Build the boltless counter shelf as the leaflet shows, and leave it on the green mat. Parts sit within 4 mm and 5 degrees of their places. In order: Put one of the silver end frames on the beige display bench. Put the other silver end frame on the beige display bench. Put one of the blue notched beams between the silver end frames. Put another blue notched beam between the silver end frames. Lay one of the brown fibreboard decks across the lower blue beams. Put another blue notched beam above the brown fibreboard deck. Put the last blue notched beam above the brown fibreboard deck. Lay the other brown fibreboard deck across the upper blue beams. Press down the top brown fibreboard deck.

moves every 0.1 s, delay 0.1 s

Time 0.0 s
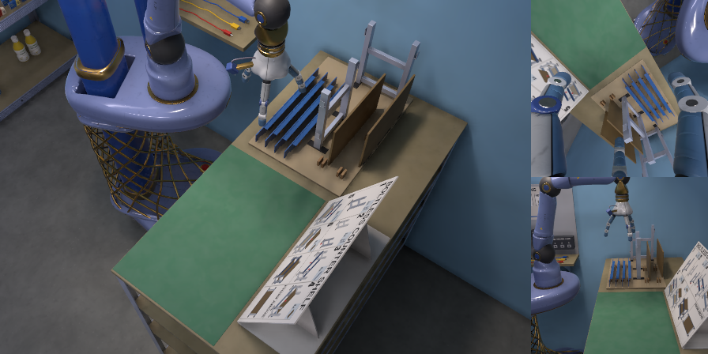C556 R501737471500600500523500597142t500418647i571541647m429541647e442683525

hold
B501501495
B502502483
B504504467
B506505452
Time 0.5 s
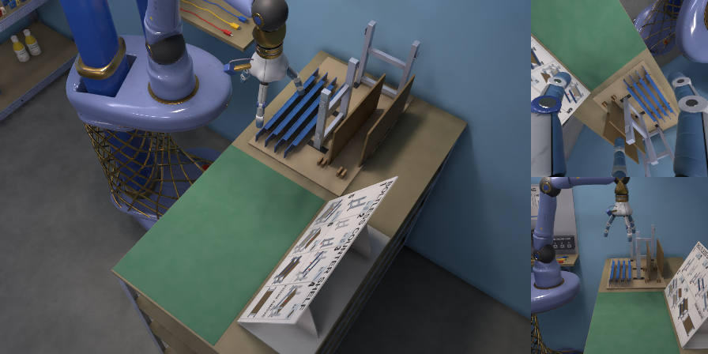C556 R500737469500600500526500597142t500418647i571541647m429541647e442683525

B507507440
B508507432
B509508429
B509508430
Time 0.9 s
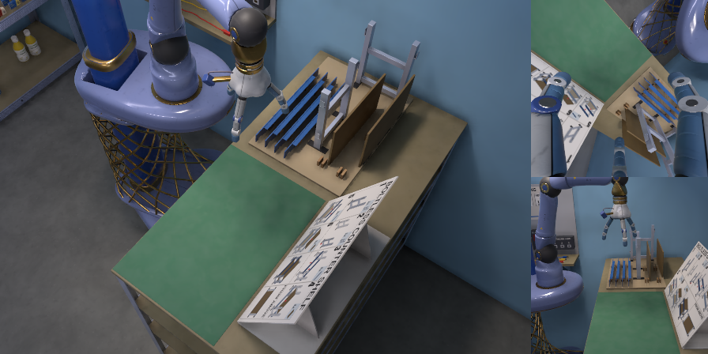C556 R488737456500600500543500590142t500418647i571541647m429541647e441683522

B508507437
B506506447
B504504461
B503502478
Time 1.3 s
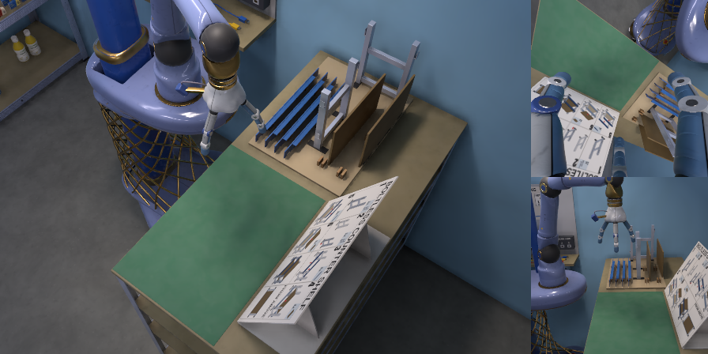C556 R475737446500600500557500582142t500418647i571541647m429541647e440683519

hold
hold
hold
hold
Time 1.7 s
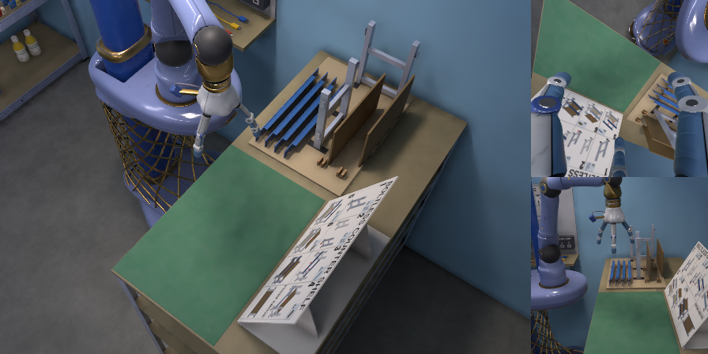C556 R473737445500600500559500580142t500418647i571541647m429541647e440683518

hold
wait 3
R500498500
R500491500e500492500
R500483500e500483500
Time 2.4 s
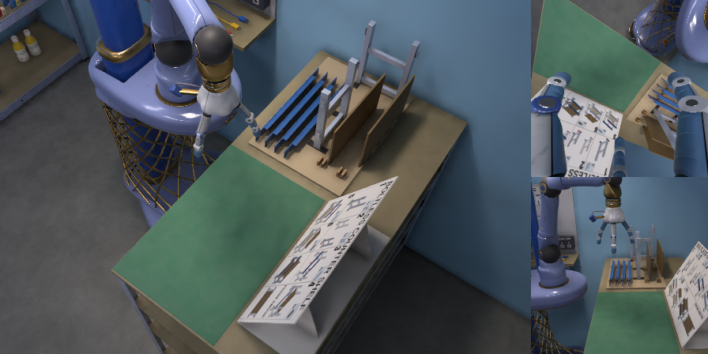C556 R473737445500600500559500580142t500418647i571541647m429541647e440683519

R500476500e500478500
R500474500e500478499
R500474500e500478499
R500477500e500478500
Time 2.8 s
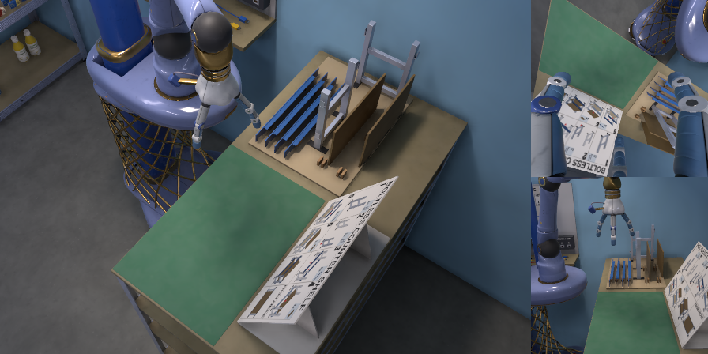C556 R473728445500600500559500580142t500418647i571541647m429541647e440675518

R500479500e500478500
R500483500e500478501
R500491500e500484501
hold
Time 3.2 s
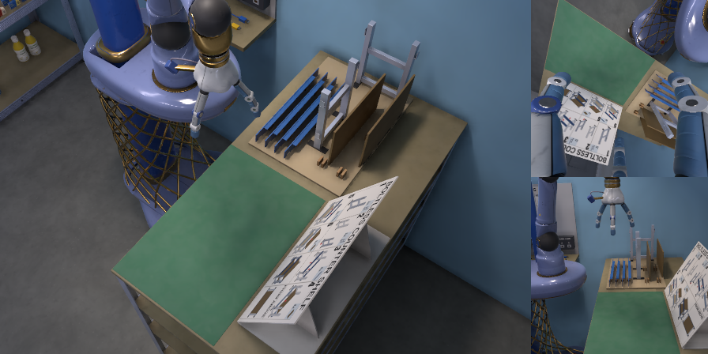C556 R473719445500600500559500580142t500418647i571541647m429541647e440666518

hold
hold
hold
R509500502500502500500t500502500i499499500m501499500
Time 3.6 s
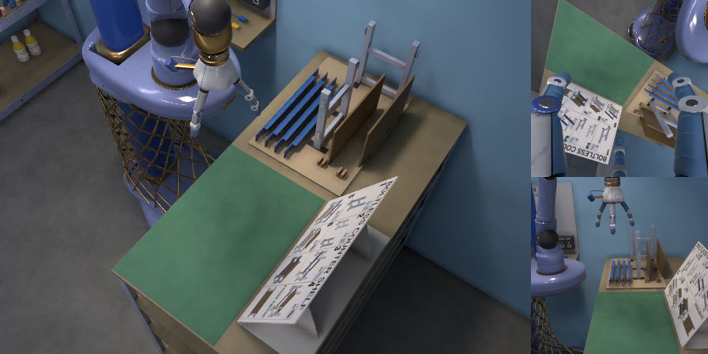C556 R473719445500600500559500581142t500418647i571541647m429541647e440664519

R519501506500504500500t500507500i494497500m506497500
R531504515501509500500t500512500i490494500m510494500
R539507524502514499500t500511500i490495500m510495500
R544509532502518499500t500509500i491495500m509495500
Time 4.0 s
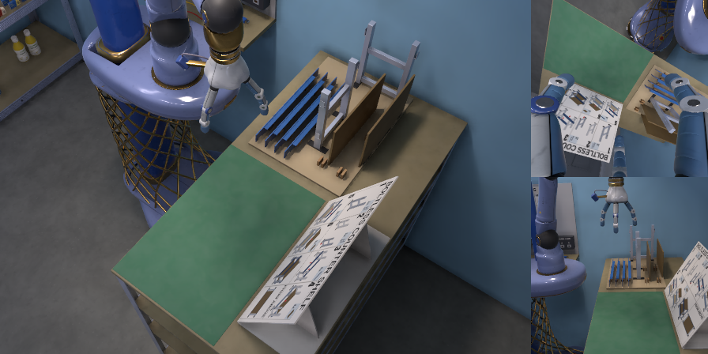C556 R481719448500600500565500576134t500425647i565538647m435538647e441664518

R546509536502521499500t500506500i491495500m509495500
R546510539502523498500t500505500i491494500m509494500
R545512539502525498500t500505500i491494500m509495500
R544513540502526498500t500506500i491495500m509495500
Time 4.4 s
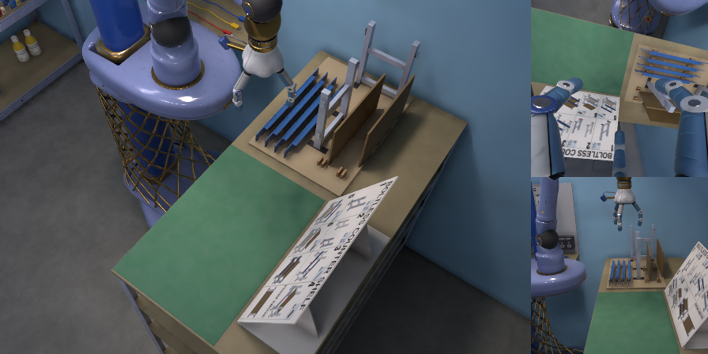C556 R500723462502600502584497554110t500435647i554531647m446531647e445664521

R543515540502528497500t500507500i491495500m509495500
R542517540502530497500t500508500i490495500m510494500
R541520540502531497500t500508500i490494500m510494500
R541523539501532496500t500508500i490494500m510494500
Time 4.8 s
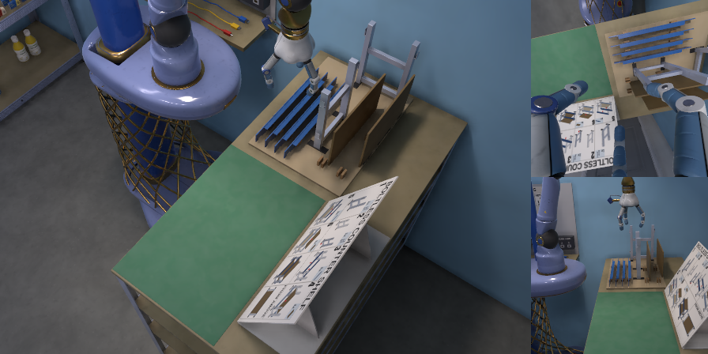C556 R518730479506600503598494517089t500443647i543525647m457525647e449664524

R540524538501533496500t500508500i491495500m509495500
R539526537501533496500t500509500i495497500m505497500
R538527533500532496500t500511500i496498500m504498500
R534527526500527497500t500501499i498498499m502498499
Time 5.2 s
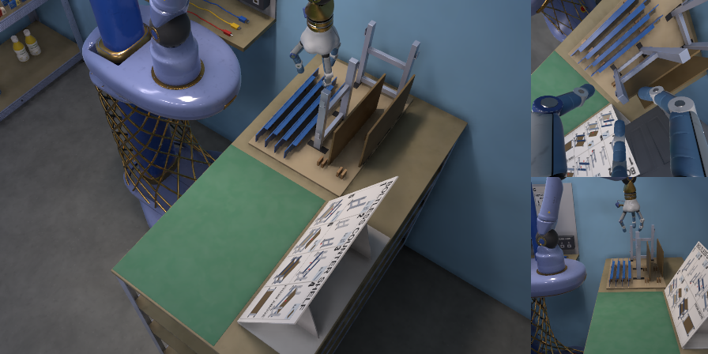C556 R535740495510599500595490470066t500453647i533519647m467519647e455665525

R528525519500520497500t500508498i488493496m512493496
R519520509500512498500t500503500i499500500m501500500
R512514502500506498500t500505500
R506508498i502501501m498501501
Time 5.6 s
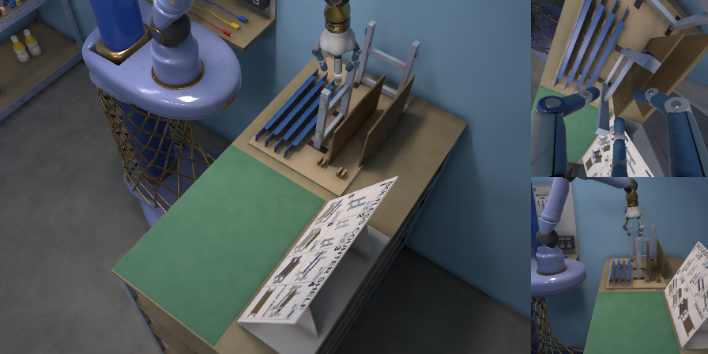C556 R547751503513599496581488443050t500461646i526515645m474515645e463668524

Rt500502500i503501500m497501500
Ri502501500
Rm498501500
hold
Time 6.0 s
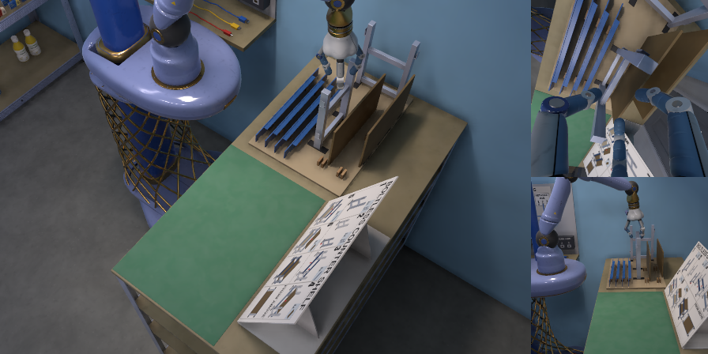C556 R549753503514599496580486442055t500464646i531518646m469517646e464669523

hold
hold
R499499500
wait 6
R501510498501501505500
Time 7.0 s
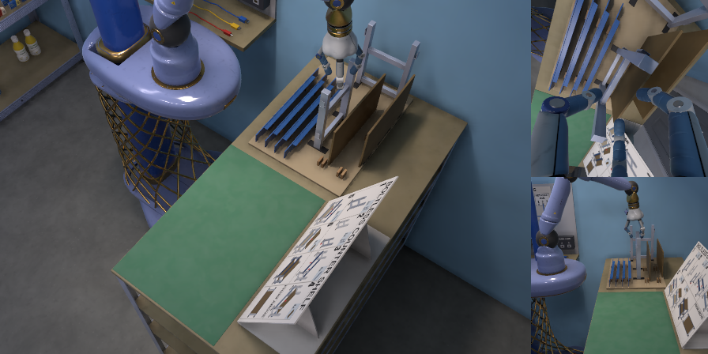C556 R549752503514599496580486442056t500464646i531518647m469518646e464668523

R501521497502501509500
R502533497502500510500e524516484
R500538499502500508500
R498537500
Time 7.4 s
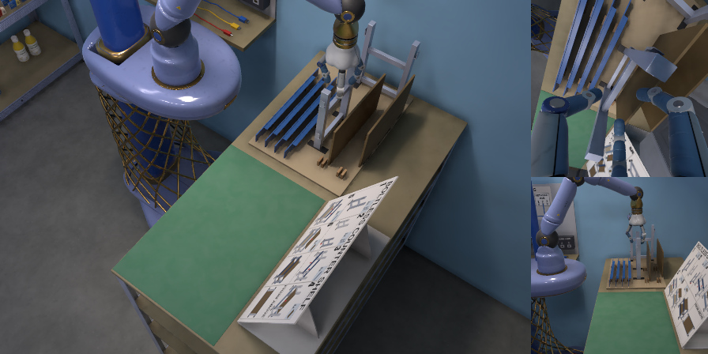C556 R549763502502600499581497441056t500464646i531518647m469518646e471673519

R498531501
R498523502
R498515502
R498508501
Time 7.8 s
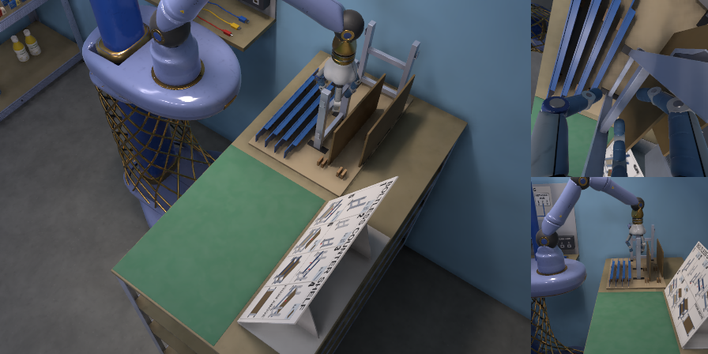C556 R548775502500600499581500441056t500464646i531518647m469518646e476677516

hold
hold
hold
Rt500513502i498499500m502499500
Rt500512502
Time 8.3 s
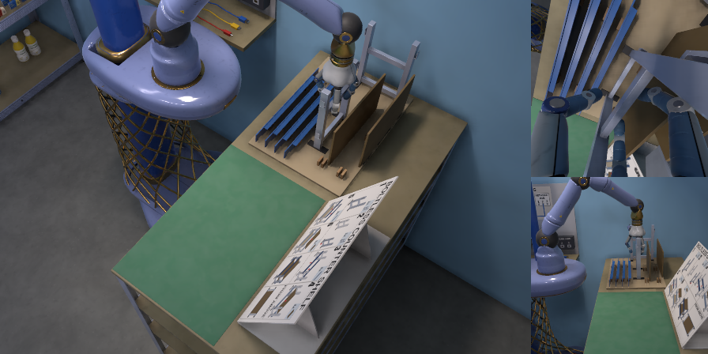C556 R548776502500600499581499441056t500464646i531518647m469518646e476677516

Rt500513501
Rt500517498
Rt500518496
Rt500518495
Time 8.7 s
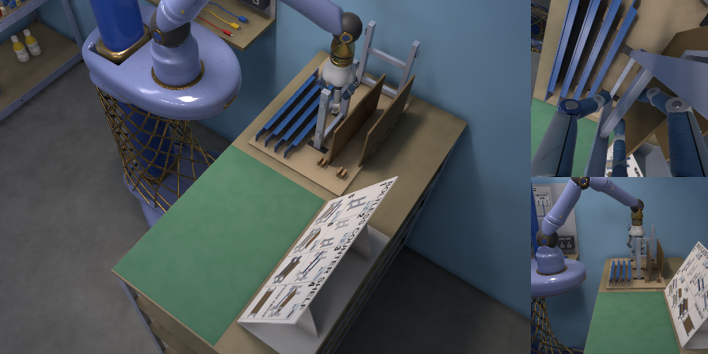C556 R548776502501600499581499441043t500479648i529517646m471517646e476677516

Rt500512496
Rt500512495
Rt500515493
Rt500518492i500497500m500497501
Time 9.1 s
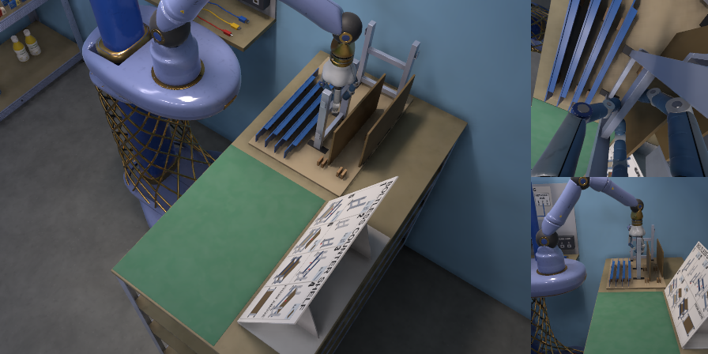C556 R547776503501600499581499441034t500494645i529519647m471519646e476677516

Rt500518491i500494500m499493501
Ri500489500m499489500
R500499500t500514490i500485498m500484498
R500491500t500512490i498483498m502483497
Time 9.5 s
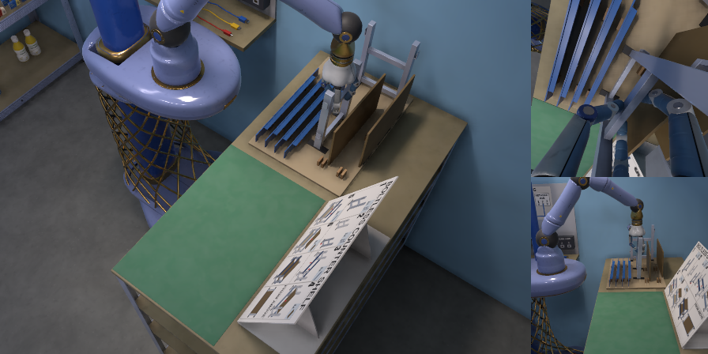C556 R548776503501600499581499441034t500499644i530522647m470522648e476677516

R498480497
R491469487
R482464475
R473470462
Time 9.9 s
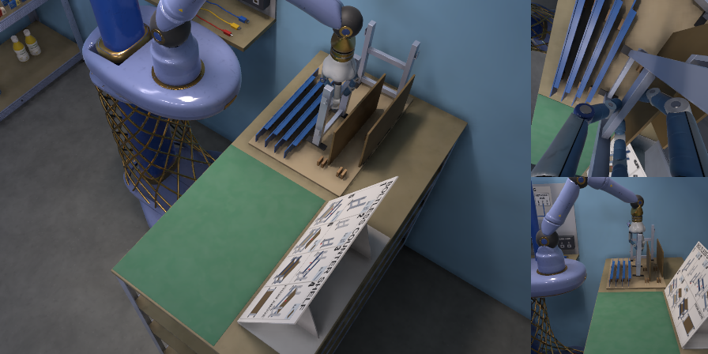C556 R546769501501600499581499441033t500496645i529518647m470518647e473674517

R467480454
R464490450500498501500
R462495450500495501500
R461498450499491501500
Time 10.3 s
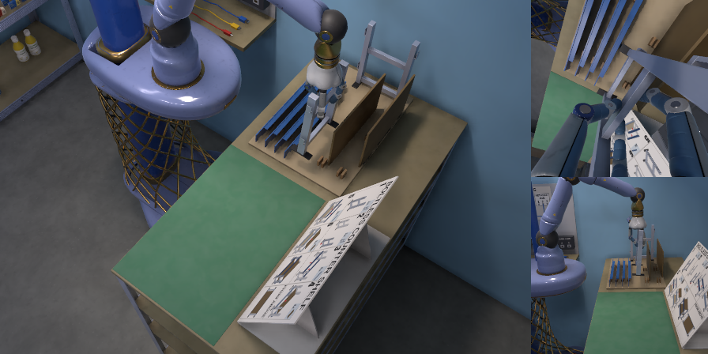C556 R533760483501600500581499442033t500496645i529518648m470518647e463671515

R460499451499487500500
R459500452500481500500
R458502453500476500500
R458503455500471500500
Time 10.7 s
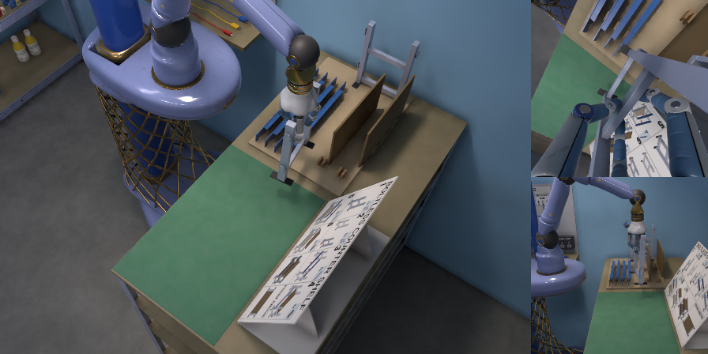C556 R516760462501600500591499458033t500496645i529518648m470518647e456670510

R457504456500468500500
R456505456500468500500e481506478
R455506456499469500500
R455506456499470500500
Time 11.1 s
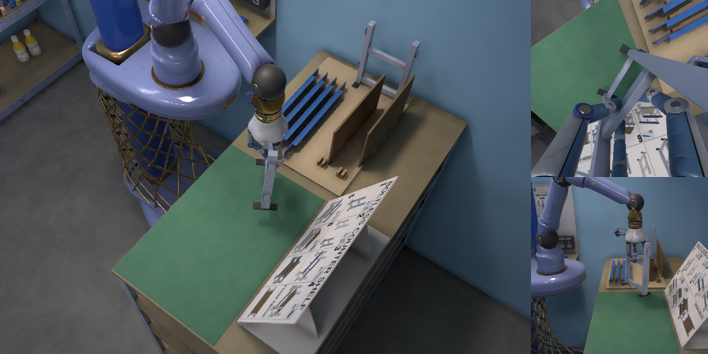C556 R498762444501600501600499501033t500496645i529518648m470518647e449672502

R456506457499472500500
R456506457499475500500
R455506457499477500500
R454506458499478500500
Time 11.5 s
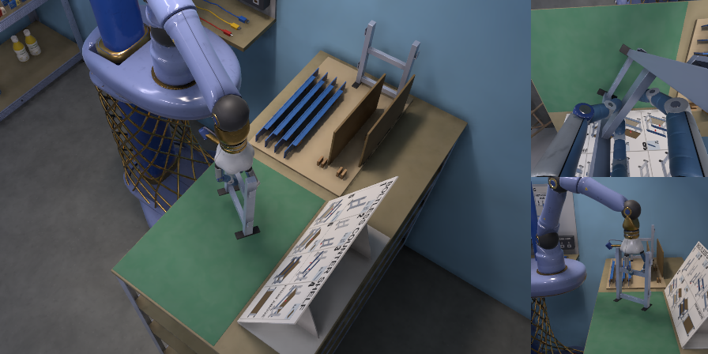C556 R480765425501600501592499540033t500496645i529518648m470518647e441677492

R455506458499480500500
R455507458499481501500
R456508459499482500500
R461509464499484500500
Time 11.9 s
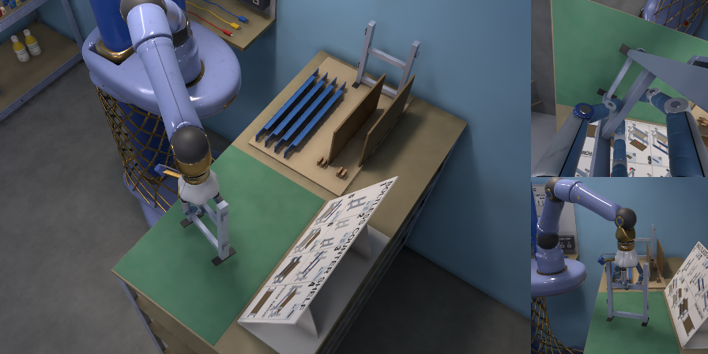C556 R460769408501600501576499565033t500496645i529518648m470518647e434685481

R468509470499487500500
R478509479499490501500
R487508487499494500500
R494504494499497500500
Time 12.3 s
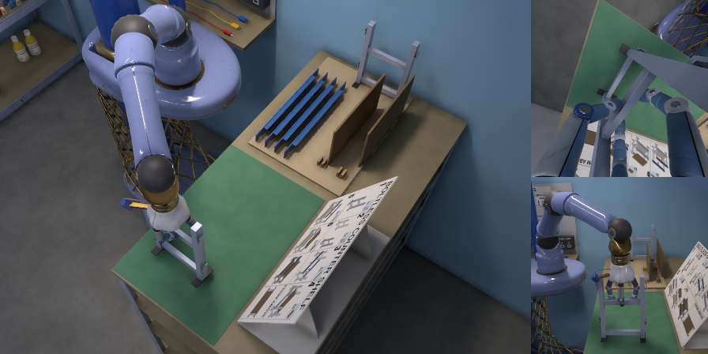C556 R446773395501600501561499579033t500496645i529518648m470518647e428696472

hold
hold
hold
hold
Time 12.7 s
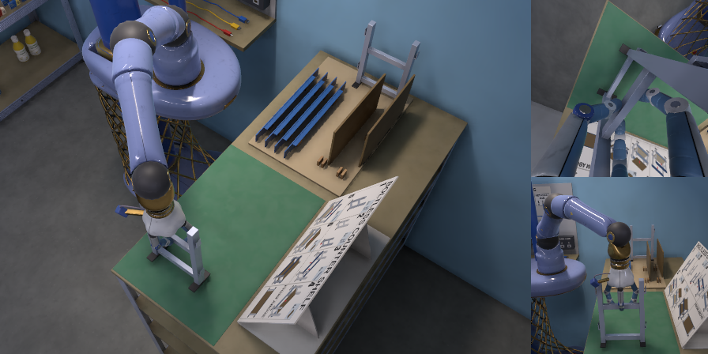C556 R445774393501600501559499581033t500496645i529518648m470518647e428698471

hold
R500498502
hold
hold
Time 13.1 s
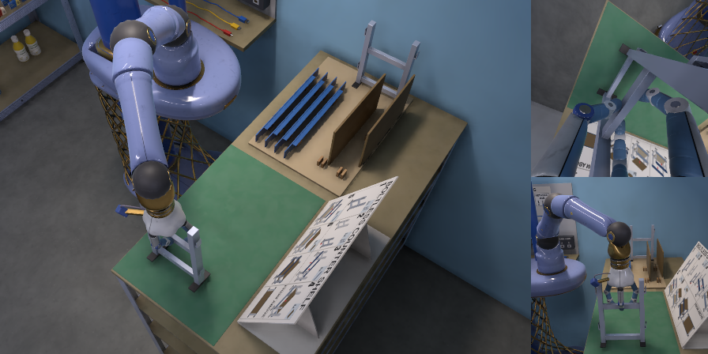C556 R445774393501600500559499581033t500496645i529518648m470518647e428697471

hold
hold
hold
hold
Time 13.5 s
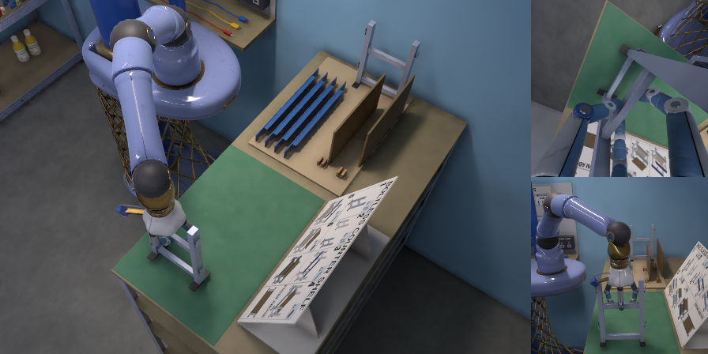C556 R445774394501600500559499581033t500496645i529518648m470518647e428697472

R501503498503500498500
R501507496506500497500
R501508496505500497500
R501506498503500499500
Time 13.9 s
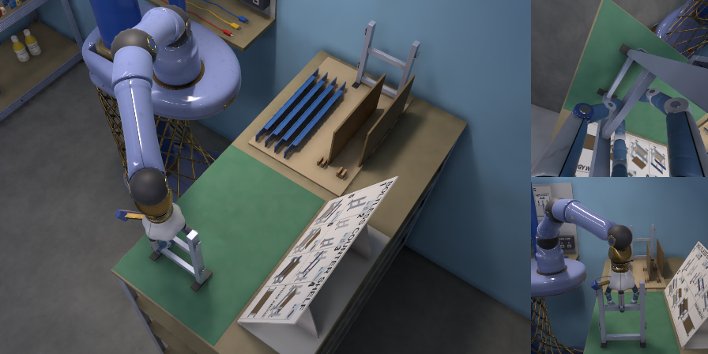C556 R445777393503600506559493580033t500496645i529518648m470518647e428701469

R501502500
hold
hold
Rt500489500i512507500m488507500
Rt500491498i513508500m487508500
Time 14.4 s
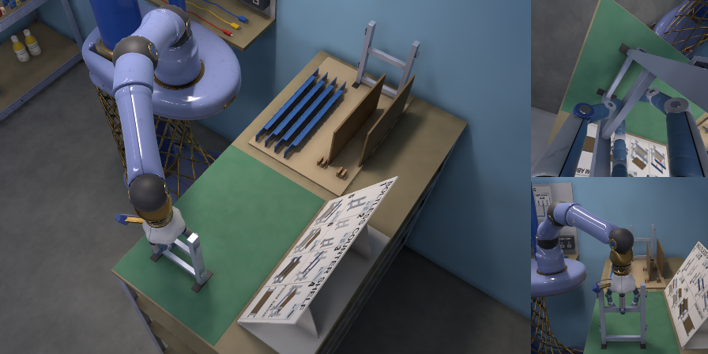C556 R445778392504600507559492580033t500496645i529518648m470518647e428704467

Rt500491498i514508500m486508500
R500501500t500486501
Rt500490503i500500499m500500499
Rt500494503i497498499m503498499
